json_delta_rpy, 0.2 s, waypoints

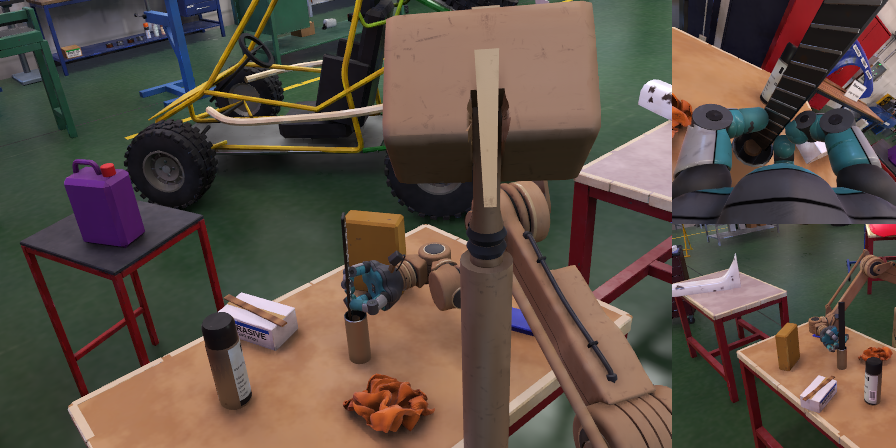R 488 429 145, -57 82 0, 82 57 0, 17, tips 0 -29 112, 12 7 102, -12 7 101. Camera -568 233 891, 87 17 -47, 13 -99 -11

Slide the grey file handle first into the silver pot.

{"arm": {"position": {"x": -0.1, "y": 2.4, "z": -1.5}, "rotation": {"roll": -1.1, "pitch": -0.2, "yaw": 0.0}, "grip": 0.02, "thumb": {"thumb_x": 0.0, "thumb_y": 12.7, "thumb_z": -10.6}, "index": {"index_x": -2.6, "index_y": -1.6, "index_z": -0.9}, "middle": {"middle_x": 1.2, "middle_y": -0.6, "middle_z": 0.5}}}
